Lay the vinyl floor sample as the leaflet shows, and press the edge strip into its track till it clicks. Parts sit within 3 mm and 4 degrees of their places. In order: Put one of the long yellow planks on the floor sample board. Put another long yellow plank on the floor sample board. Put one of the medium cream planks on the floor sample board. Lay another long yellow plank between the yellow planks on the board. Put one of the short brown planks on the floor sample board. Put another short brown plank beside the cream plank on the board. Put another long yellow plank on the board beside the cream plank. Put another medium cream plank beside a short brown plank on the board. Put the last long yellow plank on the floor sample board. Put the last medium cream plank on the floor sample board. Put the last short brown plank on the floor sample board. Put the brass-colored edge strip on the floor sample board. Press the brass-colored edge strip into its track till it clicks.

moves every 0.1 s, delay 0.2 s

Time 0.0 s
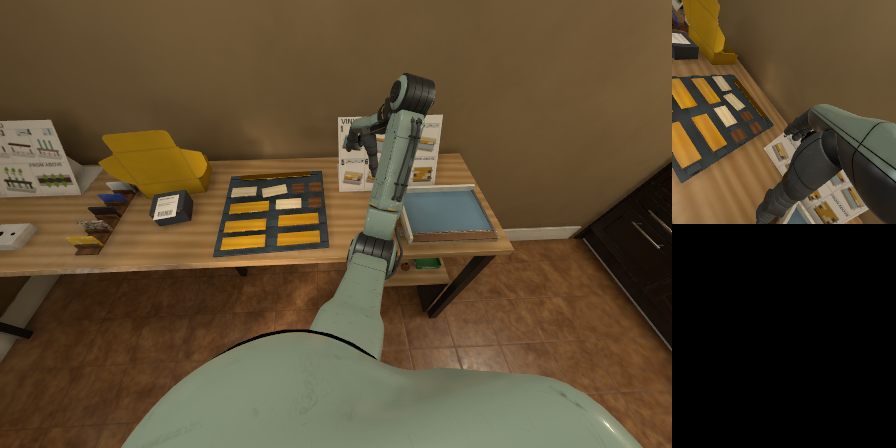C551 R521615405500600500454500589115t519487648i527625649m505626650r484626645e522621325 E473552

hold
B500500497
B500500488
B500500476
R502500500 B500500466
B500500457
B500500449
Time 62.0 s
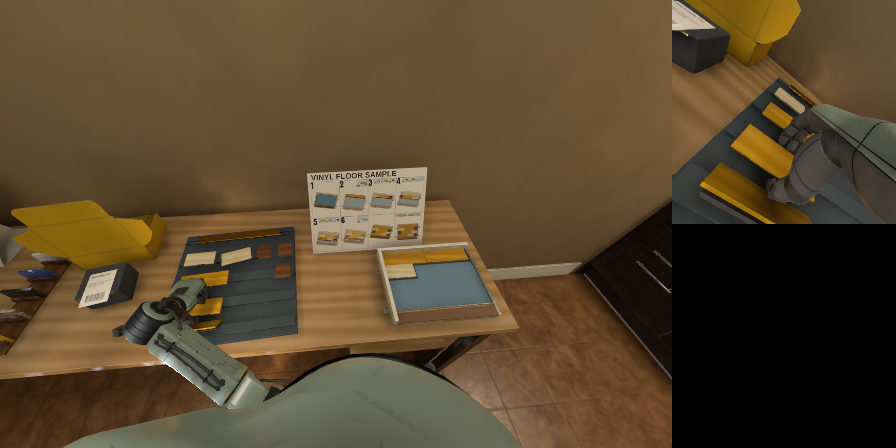C548 R393689334499600505486495599059t520517648i531596650m508596650r487549574e474658262 E523549

hold
Rt499499501i500498500m500498500r500500506
Rt499504500i500495500m500495500
Ri500495500m500495500
Rt500505500i500494500m500495500r500500501
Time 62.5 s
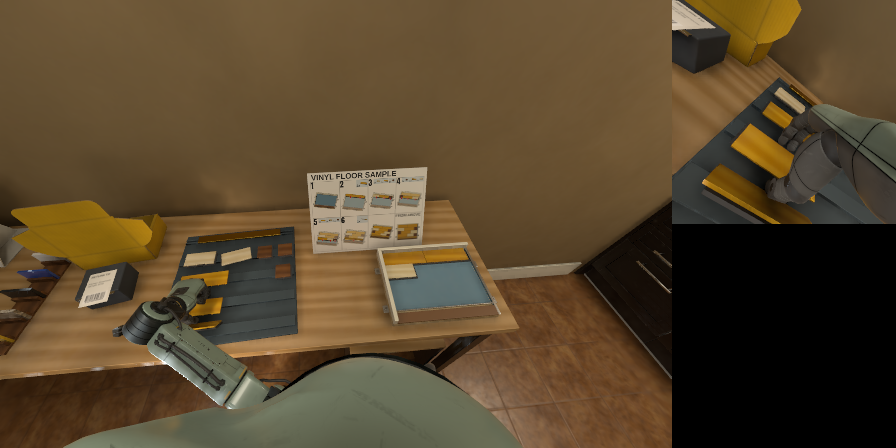C548 R393689334499600505486495599060t520517649i531596650m508595650r487548575e474658262 E523549

Rt500501500i500499500m500499500
Rt500505499i500498499m500498499r500500499
Rt500509499i499496499m500497499r500500496
Rt500511499i499495499m500496499
Rr500500496
Rt501511499i500494500m500495499r500500497
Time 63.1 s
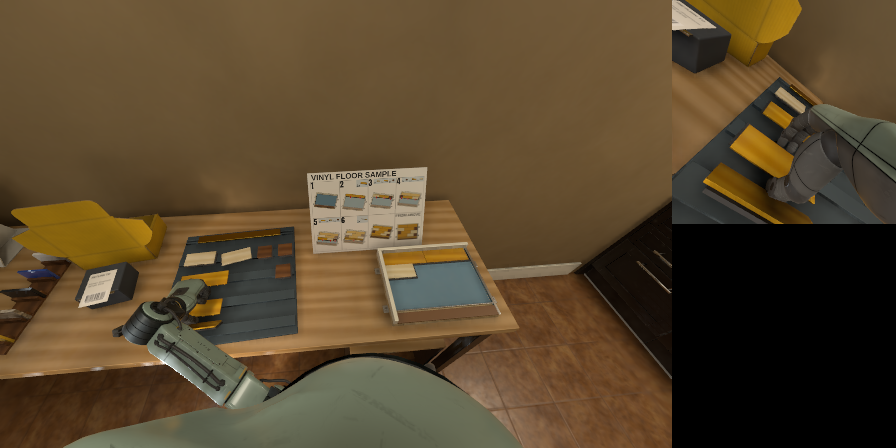C548 R393689334499600505486495599053t520518649i531591650m508591650r487549578e475658262 E523549

Rr500500497
Rr500500497
Rr500501497
hold
Ri499495499r500501497
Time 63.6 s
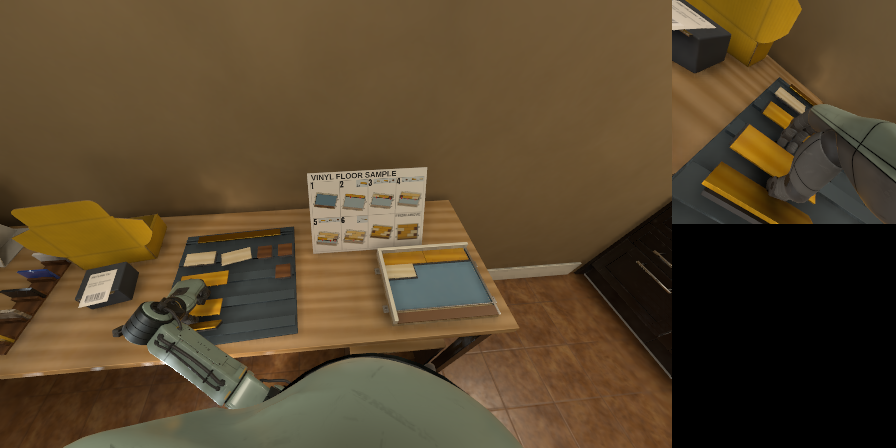C548 R393689334499600505486495599051t520520649i531590650m508590650r487549573e474658262 E523549

hold
hold
R500497500r500501498
R500492500
R500481501
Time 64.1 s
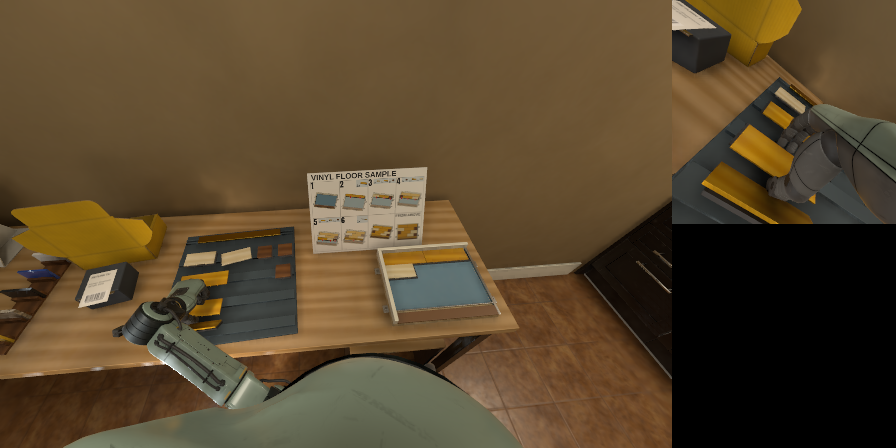C548 R393689334499600505486495599051t520520649i531590650m508590650r487550569e475658262 E523549

R502473501
R515470502
R530472505
R543479507
R551486508
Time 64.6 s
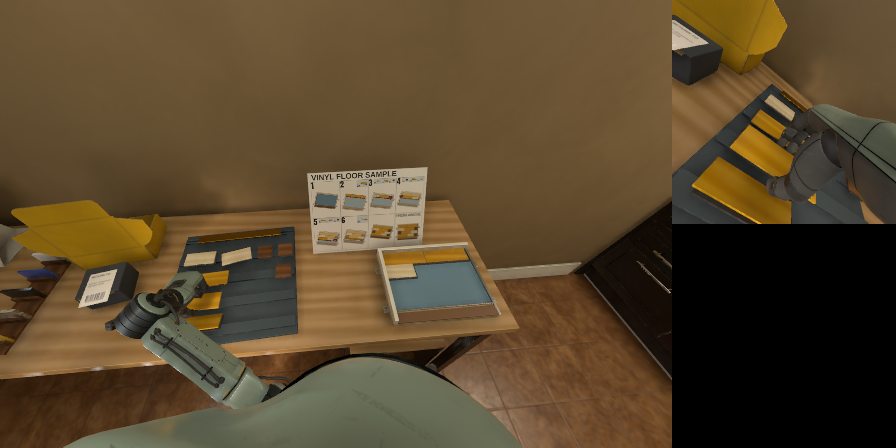C548 R398677335499600505486494599051t520520649i531590650m508590650r487551567e474658263 E523549

R554490509
R554493509500501499500
R554494508
R554494508
R554494509
